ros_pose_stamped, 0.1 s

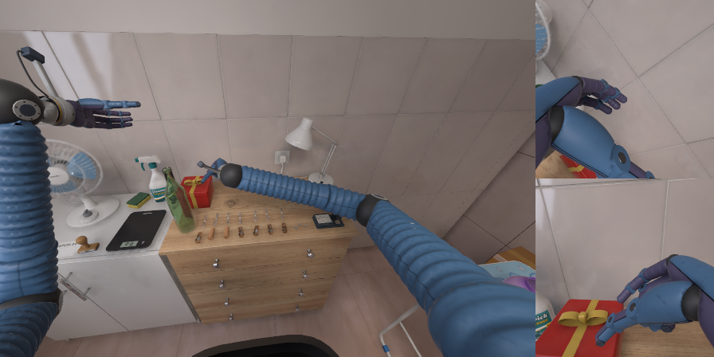R 779 180 173, 35 70 -63, 94 -26 23, 27, tips 16 11 144, 15 70 142, 6 35 80, -9 32 70. L 706 338 468, 65 -74 -17, -64 -66 39, 116, tips 15 27 139, 23 -111 142, 6 -111 142, -11 -112 137. Camera 96 -8 604, 82 -10 -56, -12 -99 0
right_pose: {position: {x: 0.7792, y: 0.1800, z: 0.1733}, orientation: {x: -0.689, y: -0.583, z: -0.396, w: 0.170}}
right_gripper: {position: 0.0272}
right_thumb: {thumb_x: 0.0156, thumb_y: 0.0105, thumb_z: 0.1442}
right_index: {index_x: 0.0146, index_y: 0.0704, index_z: 0.1419}
right_middle: {middle_x: 0.0060, middle_y: 0.0350, middle_z: 0.0797}
right_ring: {ring_x: -0.0087, ring_y: 0.0317, ring_z: 0.0702}
left_pose: {position: {x: 0.7056, y: 0.3382, z: 0.4681}, orientation: {x: 0.748, y: -0.167, z: 0.519, w: 0.379}}
left_gripper: {position: 0.1162}
left_thumb: {thumb_x: 0.0151, thumb_y: 0.0268, thumb_z: 0.1388}
left_index: {index_x: 0.0231, index_y: -0.1109, index_z: 0.1421}
left_middle: {middle_x: 0.0060, middle_y: -0.1108, middle_z: 0.1421}
left_ring: {ring_x: -0.0105, ring_y: -0.1115, ring_z: 0.1375}

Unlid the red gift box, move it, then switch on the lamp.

right_pose: {position: {x: 0.8047, y: 0.2163, z: 0.1656}, orientation: {x: -0.691, y: -0.581, z: -0.397, w: 0.167}}
right_gripper: {position: 0.0253}
right_thumb: {thumb_x: 0.0149, thumb_y: 0.0108, thumb_z: 0.1440}
right_index: {index_x: 0.0146, index_y: 0.0705, index_z: 0.1419}
right_middle: {middle_x: 0.0061, middle_y: 0.0341, middle_z: 0.0801}
right_ring: {ring_x: -0.0087, ring_y: 0.0318, ring_z: 0.0702}
left_pose: {position: {x: 0.7062, y: 0.3388, z: 0.4677}, orientation: {x: 0.748, y: -0.167, z: 0.519, w: 0.379}}
